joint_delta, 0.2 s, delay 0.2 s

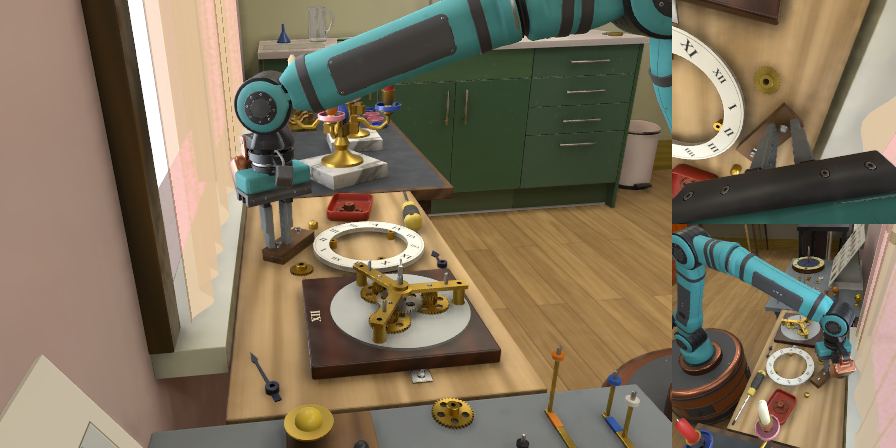R joints -8 23 87 0 70 52, 863 113 37, 0 0 -100, 69 72 0, 19. Camera 548 897 417, 24 -89 -39, -97 -25 -3

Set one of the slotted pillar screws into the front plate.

R500500500500500500481
